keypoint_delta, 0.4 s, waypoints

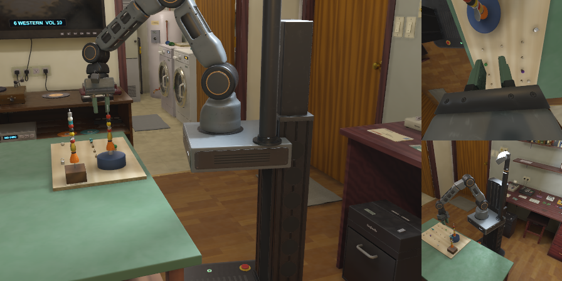R -374 333 1455, 8 97 -25, -94 0 -33, 27. Base. Camera 516, 0 29 96, 100 0 0

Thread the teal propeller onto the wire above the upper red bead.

R413587664526464427527464427
